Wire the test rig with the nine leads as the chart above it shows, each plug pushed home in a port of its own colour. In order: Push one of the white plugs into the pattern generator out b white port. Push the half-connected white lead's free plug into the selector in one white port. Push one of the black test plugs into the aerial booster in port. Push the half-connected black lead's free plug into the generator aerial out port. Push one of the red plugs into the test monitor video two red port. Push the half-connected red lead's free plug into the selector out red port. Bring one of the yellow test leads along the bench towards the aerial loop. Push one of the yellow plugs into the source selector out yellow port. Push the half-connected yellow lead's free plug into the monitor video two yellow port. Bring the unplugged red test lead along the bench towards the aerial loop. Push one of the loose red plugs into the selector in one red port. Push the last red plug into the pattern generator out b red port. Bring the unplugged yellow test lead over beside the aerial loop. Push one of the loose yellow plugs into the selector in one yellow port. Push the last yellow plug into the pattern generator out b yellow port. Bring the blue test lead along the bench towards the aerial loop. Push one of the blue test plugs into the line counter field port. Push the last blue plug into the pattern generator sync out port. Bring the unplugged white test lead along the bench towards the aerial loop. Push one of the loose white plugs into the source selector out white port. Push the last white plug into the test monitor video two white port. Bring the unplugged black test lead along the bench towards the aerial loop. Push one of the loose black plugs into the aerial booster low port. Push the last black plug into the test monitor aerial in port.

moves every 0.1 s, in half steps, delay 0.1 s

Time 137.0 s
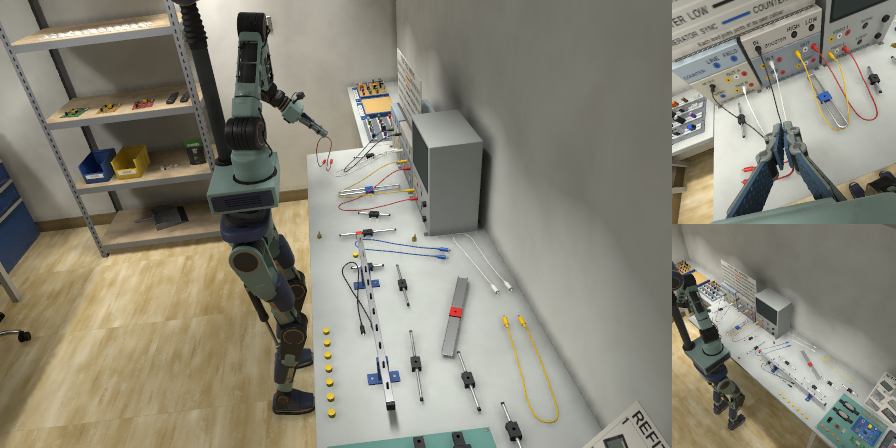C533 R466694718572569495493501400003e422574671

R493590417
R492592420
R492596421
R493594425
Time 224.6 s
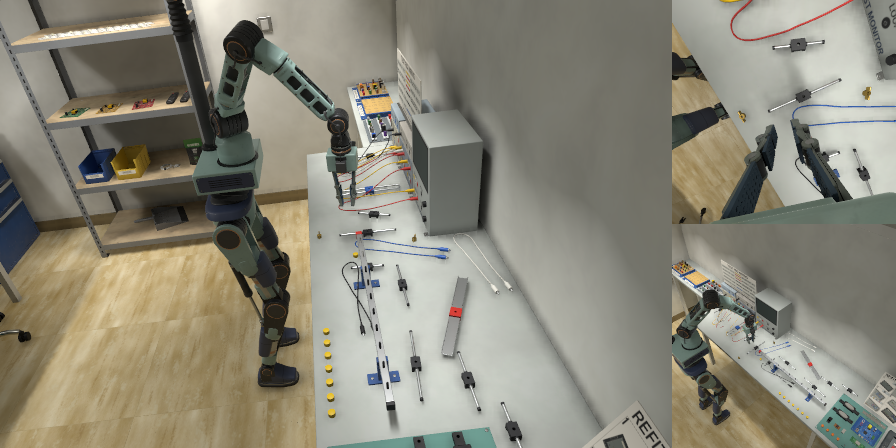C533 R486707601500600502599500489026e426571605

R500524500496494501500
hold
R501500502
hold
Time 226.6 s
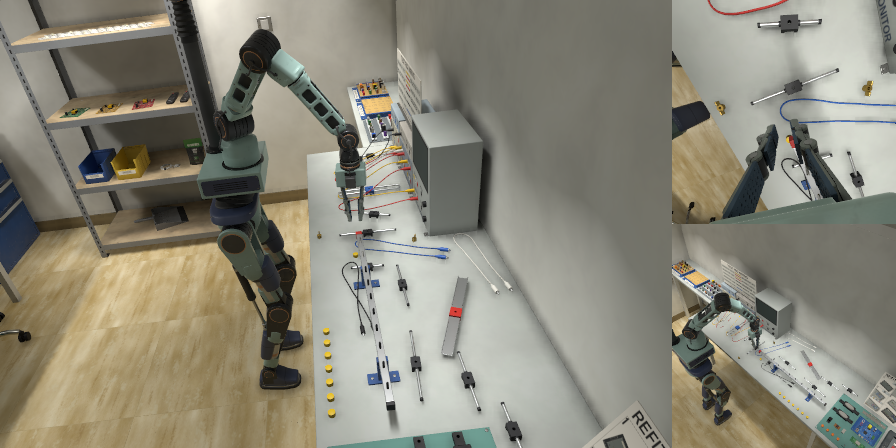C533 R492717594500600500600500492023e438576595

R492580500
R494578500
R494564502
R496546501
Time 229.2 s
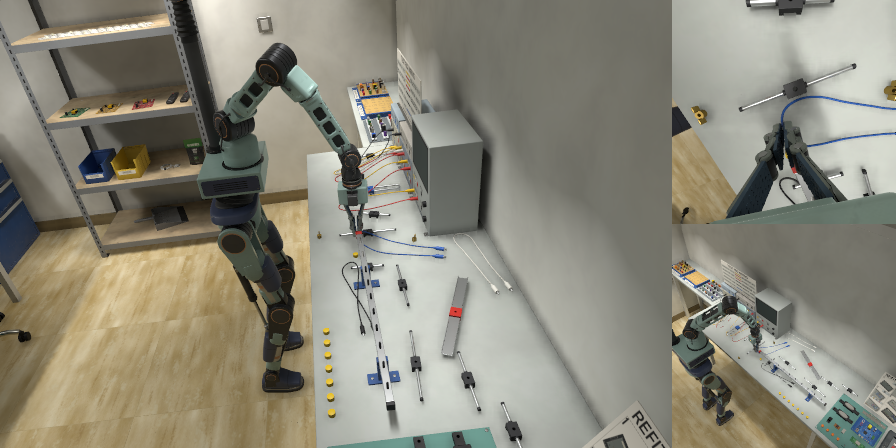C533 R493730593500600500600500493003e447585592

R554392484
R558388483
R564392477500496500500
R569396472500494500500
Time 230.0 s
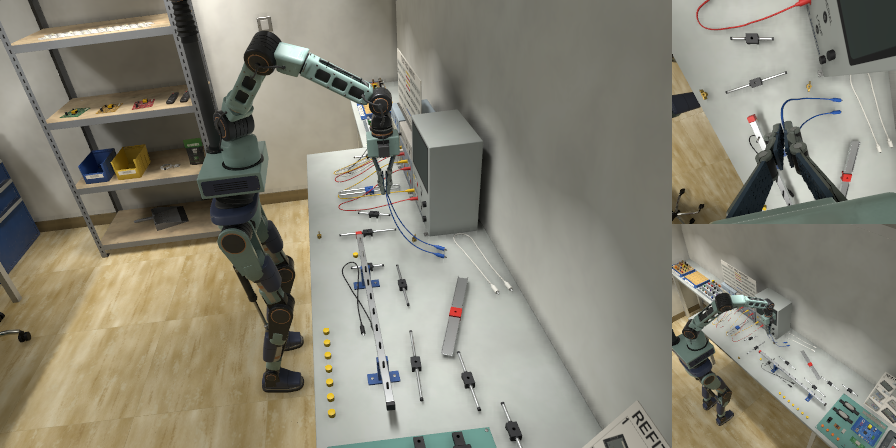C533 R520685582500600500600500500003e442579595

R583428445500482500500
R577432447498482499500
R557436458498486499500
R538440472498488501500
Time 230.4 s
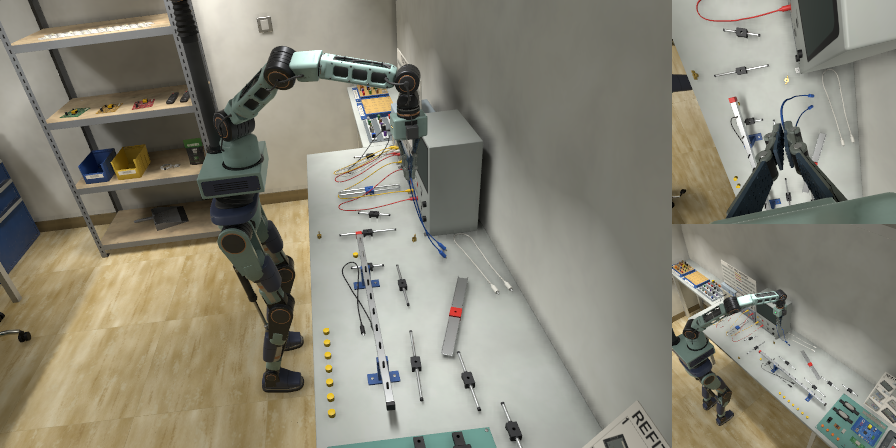C533 R538668571500600501599500513003e454590593

R528440480498488501500
R519440487498488501500
R492420502498486501500
R459404519498482501500
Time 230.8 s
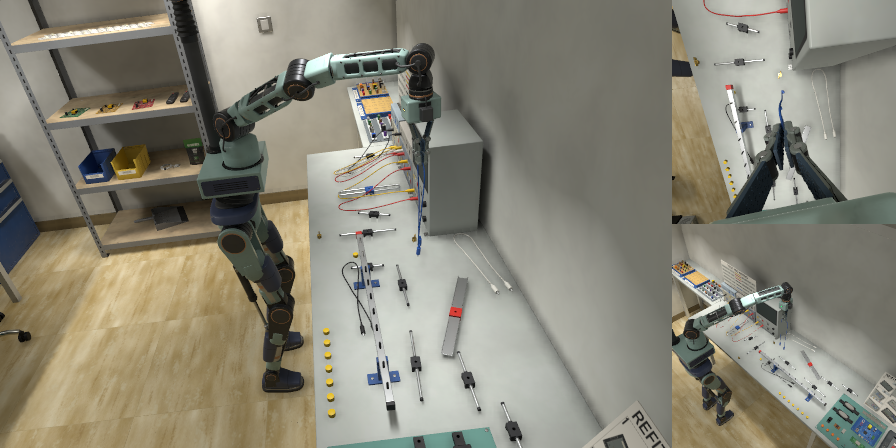C533 R545654566500600500598500522003e465601598

R433402536500480500500
R423422553502480499500e401394499
R427456577500480500500e397404510
R433486602501478502500e406416529
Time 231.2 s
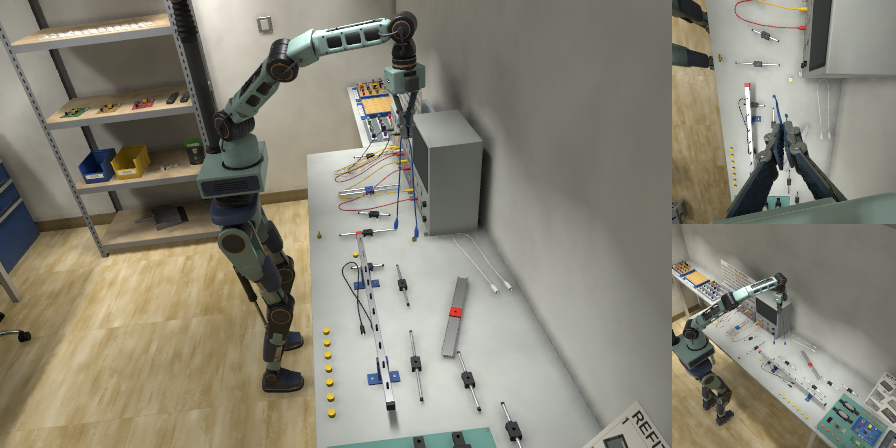C533 R533635573500600500593500536003e450582599

R444514618501476502500e425432538
R457532621502478501500
R465540619502480501500
R467540618502482501500
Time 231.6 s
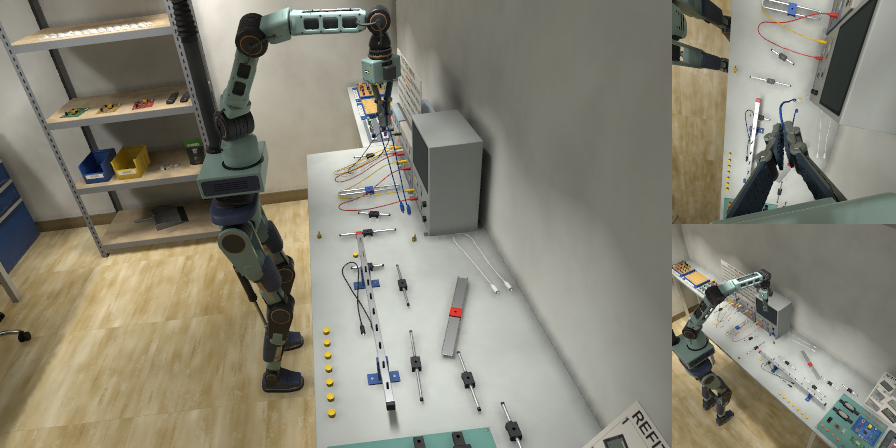C533 R520636597501600499586500551003e433566607

R468536622502480501500
R467530626502480501500
R468520624500482500500
R466514624500482500500
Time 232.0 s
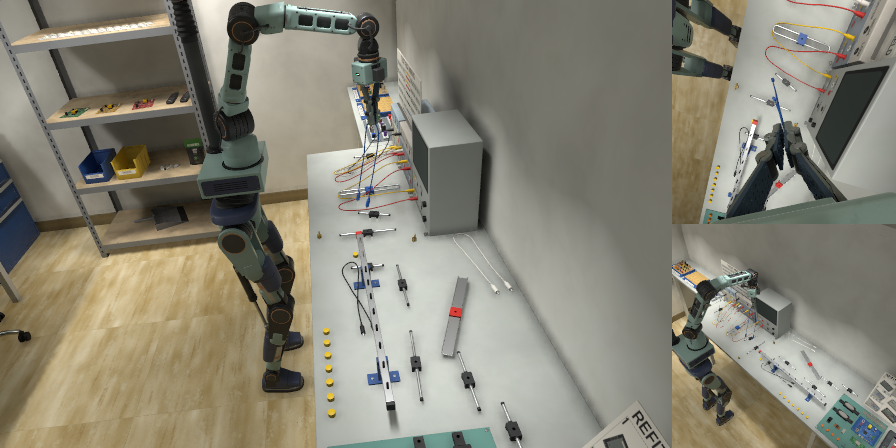C533 R513644624500600500578500563003e426560616

R466506624502480499500
R467500626502480501500
R469494626502482501500e502496524
R466492624502482501500e506498521
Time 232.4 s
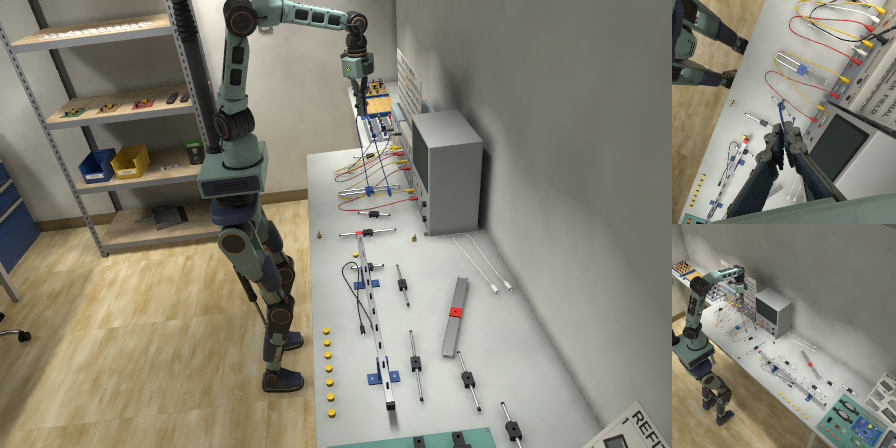C533 R505645651500600499568500573003e423557626

R466490623502482499500e512500524
R468488624500482500500
R468484624500480500500
R466484624502480501500
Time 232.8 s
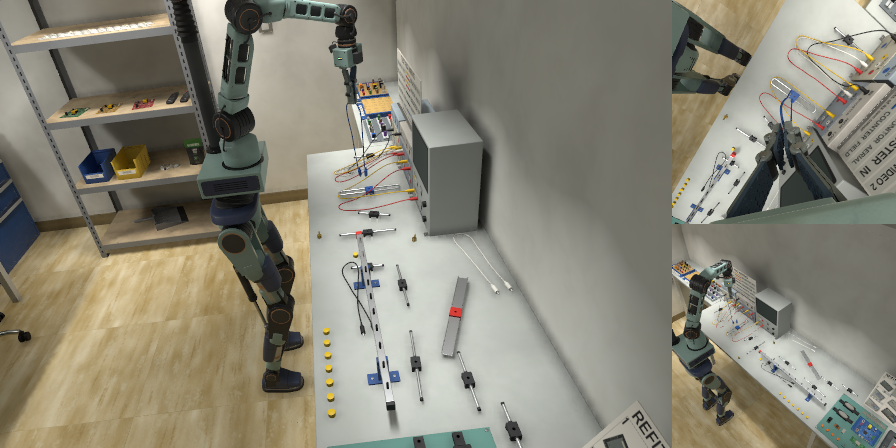C533 R498643678500600499557501582003e426557631

R466484623502482501500
R468486624502482499500
R469492628502482499500
R468500624502482499500
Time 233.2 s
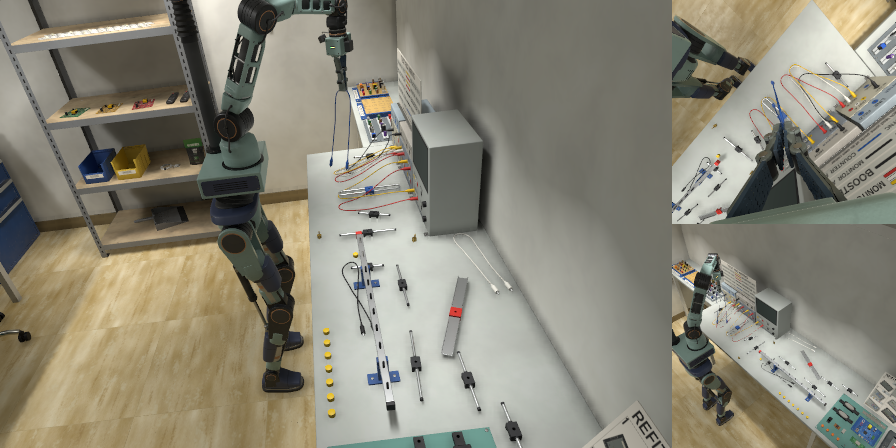C533 R490640706500600499545501589003e435560639

R468508622502480499500
R467512626502480499500
R468518624502482499500
R468524622502482499500
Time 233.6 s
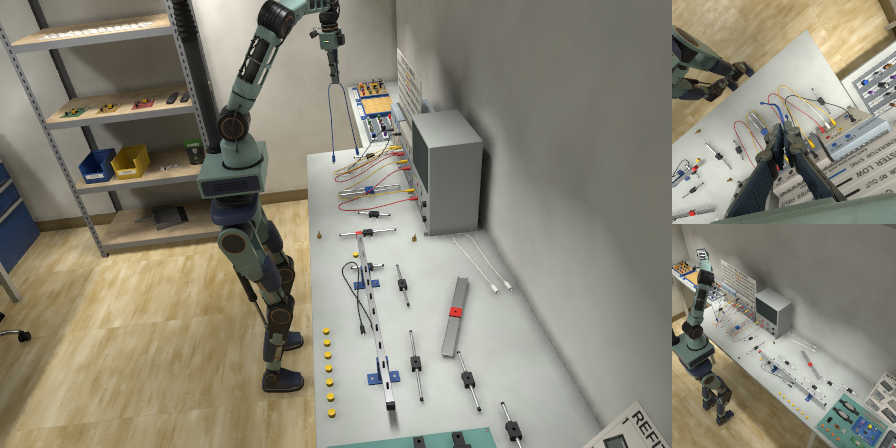C533 R483641733500600499531501595003e447568654

R469528613502482499500
R473528602502484499500
R477530585504486499500
R479534571504488499500
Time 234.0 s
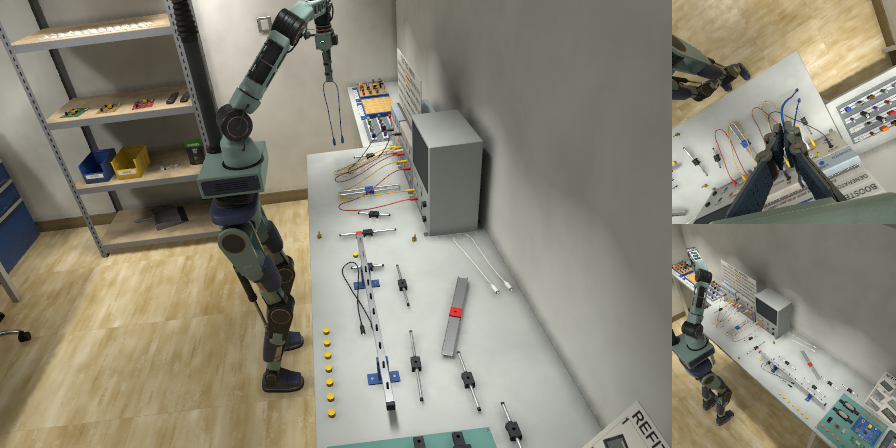C533 R476647758500600499519501598003e452578675

R487532553502492499500e507536542
R492528539502494499500
R497518519
R497506505
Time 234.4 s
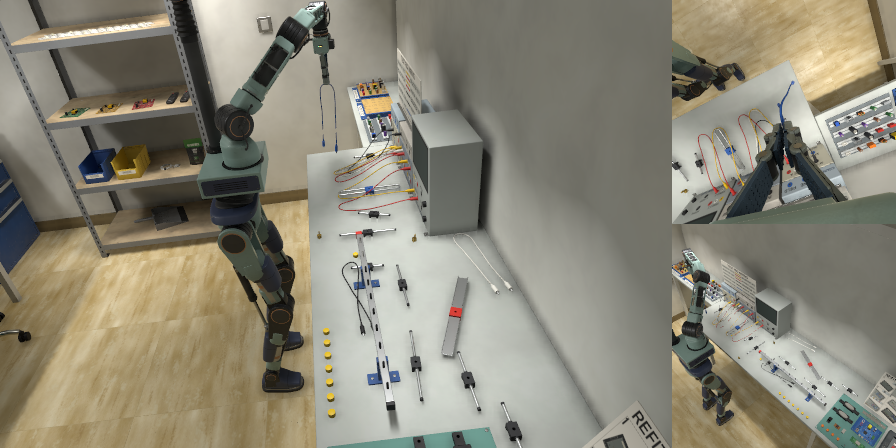C533 R473654771500600500512500599003e453586685

R500500500500500500500
hold
R500500500
hold
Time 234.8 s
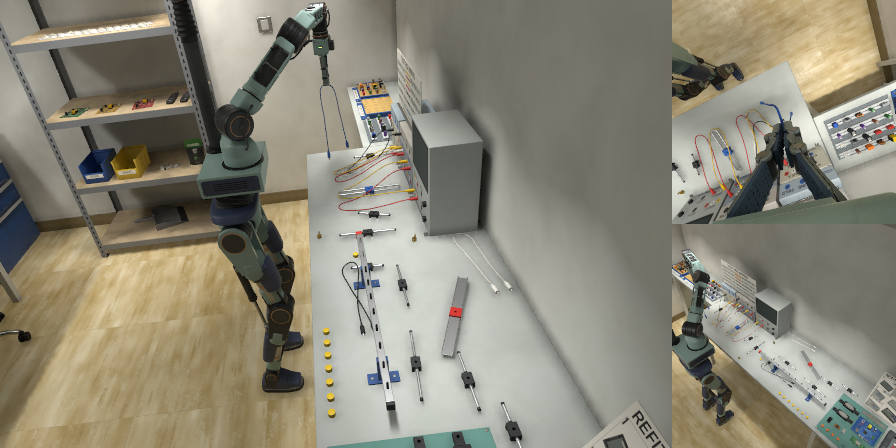C533 R473655772500600500511500599003e453587686

R499500498
R500508500
R500514500
R500518500
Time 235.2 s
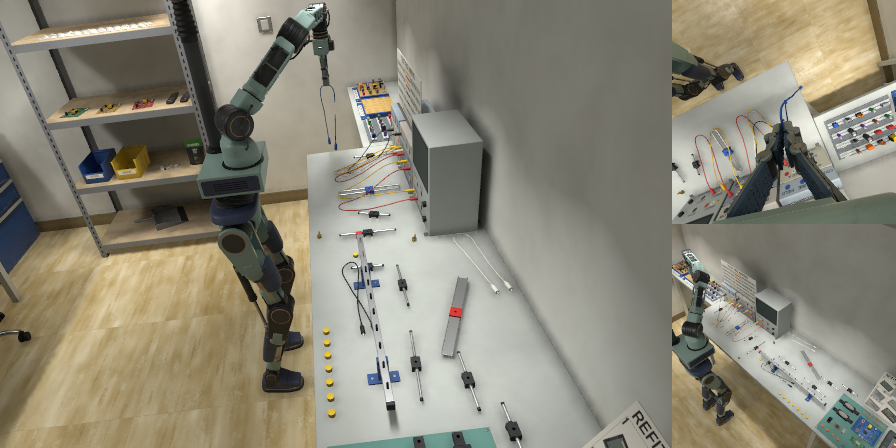C533 R473655771500600500511500599003e453587686

R502518499
R502520499
R499520498
R497524488
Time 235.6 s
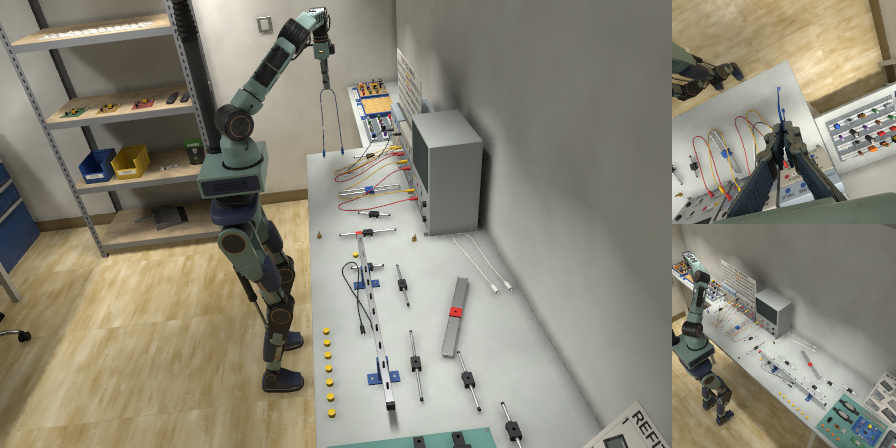C533 R473659771500600500511500599003e454588686

R497528472
R494530446
R492532421
R489544404
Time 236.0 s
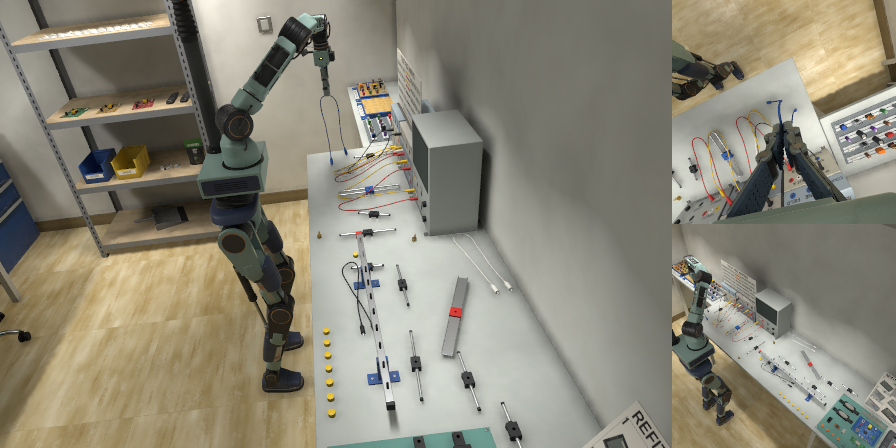C533 R472666765500600500511500599003e455584679

R487558394
R486568392e501472423
R487572396e501480434
R488578400e500486444
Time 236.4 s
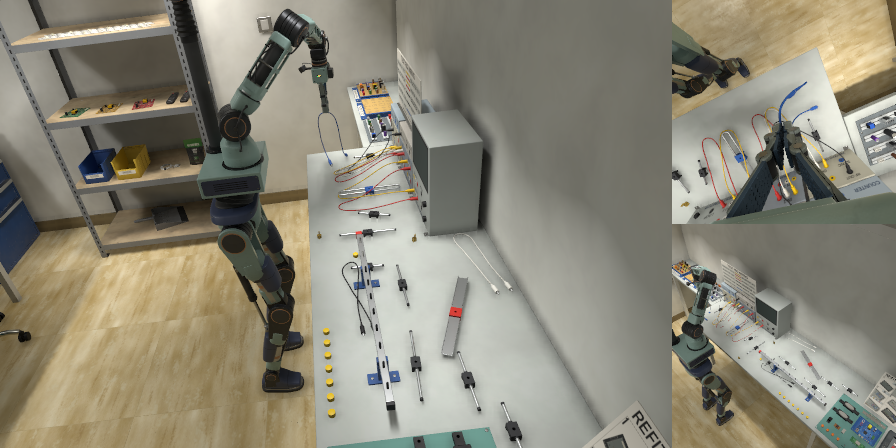C533 R470678742501600500512499599003e455576662

R489580402
R489586402
R490588407
R489592412
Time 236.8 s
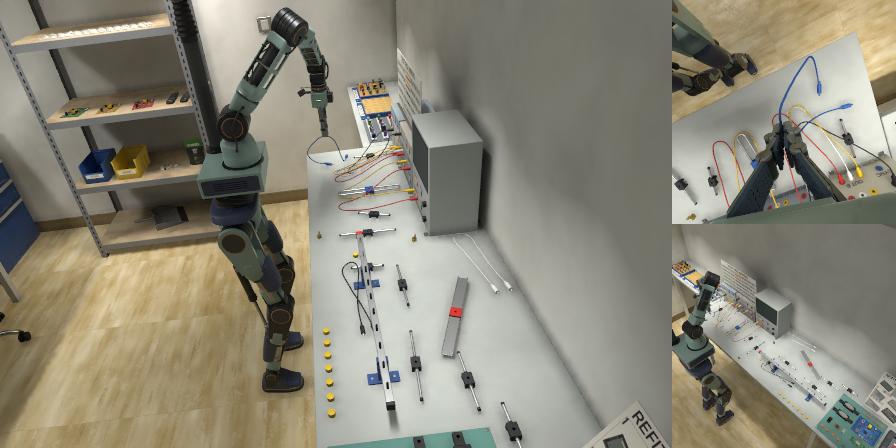C533 R467695721500600500512500599003e455574651

R490594414
R491596418
R492596421
R493586432
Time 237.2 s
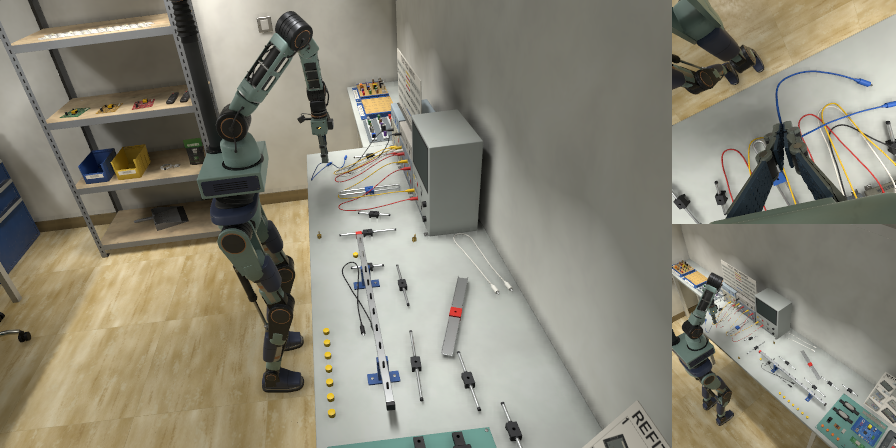C533 R465716702499600500512500599003e459577648

R492572444e523526523
R495552458e518522520
R496538470499498498523e511516518
R498520484e505508511
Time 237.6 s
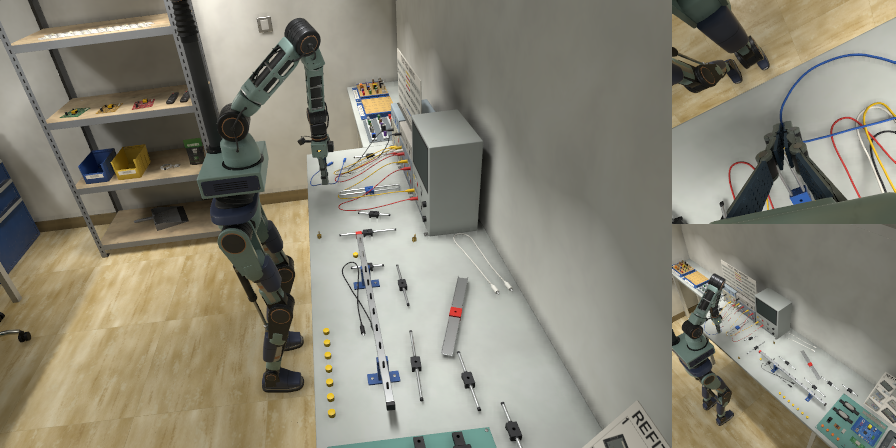C533 R463732689499600500512500599003e464582652

Re501502504
hold
hold
hold
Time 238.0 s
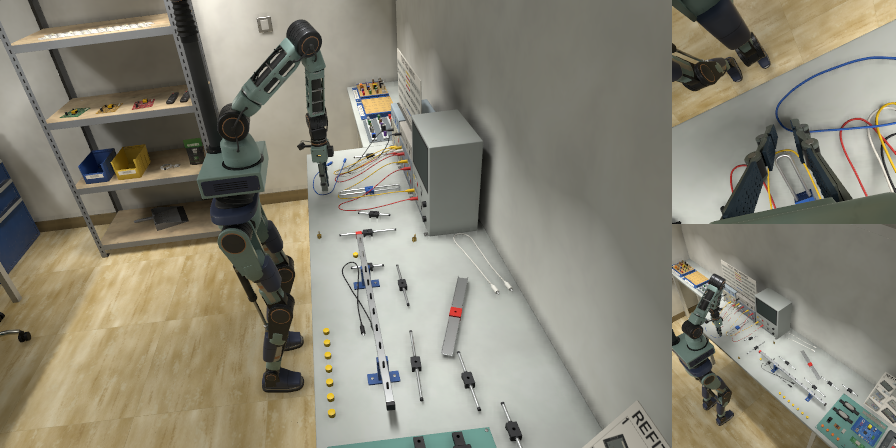C533 R463735687500600500511500599026e465583654

hold
hold
hold
hold
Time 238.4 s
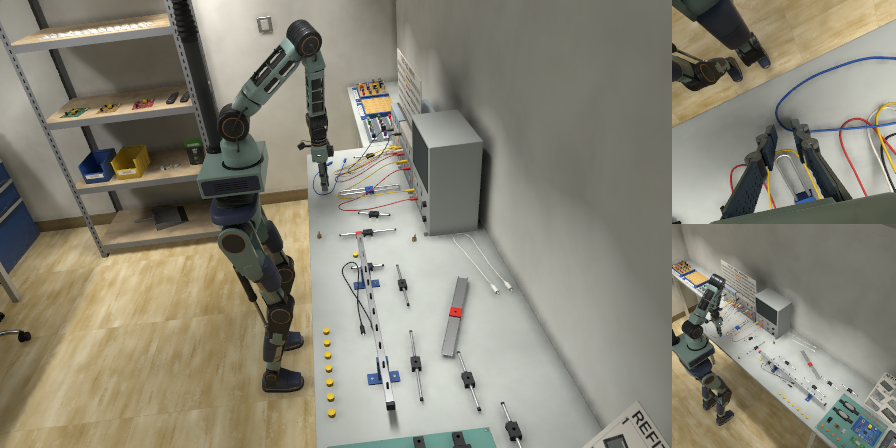C533 R463735687500600500511500599026e465583654

R500496500
R500480500
R500462500500502500500
R503450510501508502500
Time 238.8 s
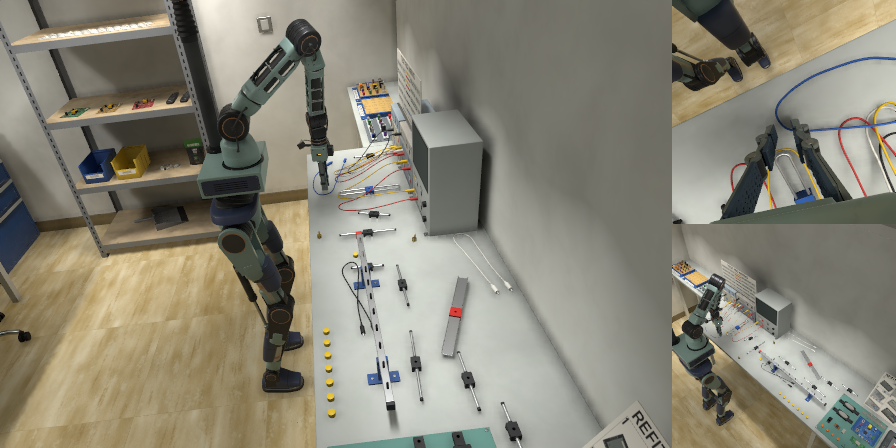C533 R463733687500600500511500599026e464582652

R507452525503516505500
R515470548508530508500
R521490567513542511500
R525500580516548512500
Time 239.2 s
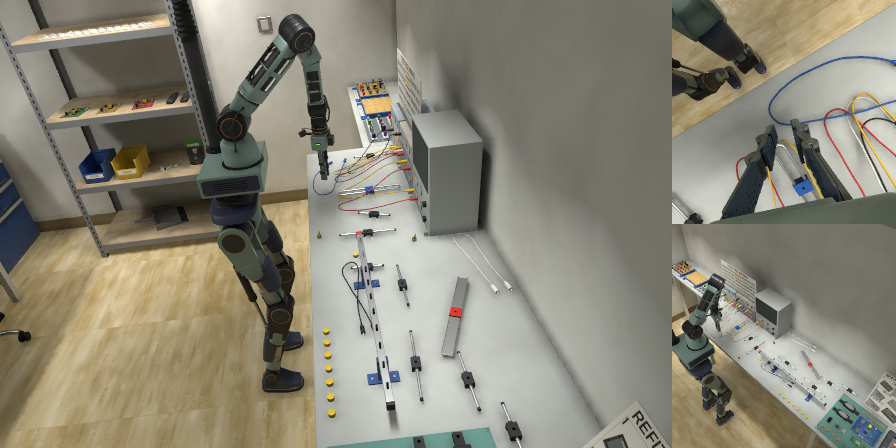C533 R465724692498600503524498597026e461578646

R525502580516550512500
R523500581515550511500
R523500581515552511500
R523502579515550511500
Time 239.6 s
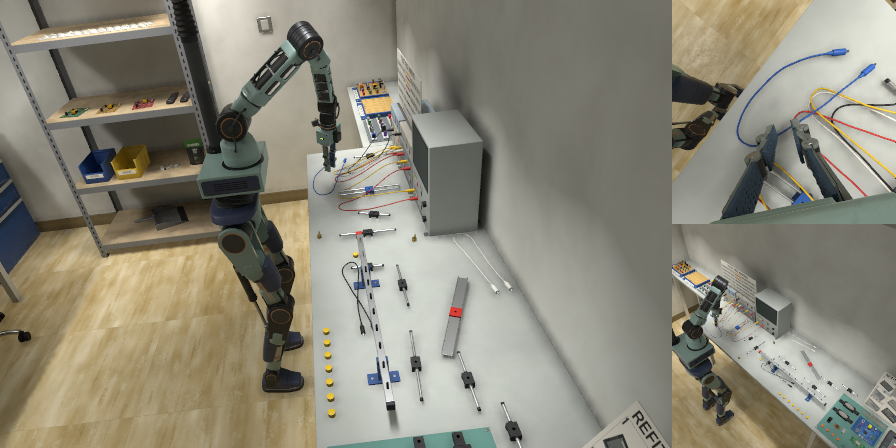C533 R470724710492598516558492581026e466584647

R524500578516550512500
R524500578516550512500
R525500580515550511500
R524500578515550511500
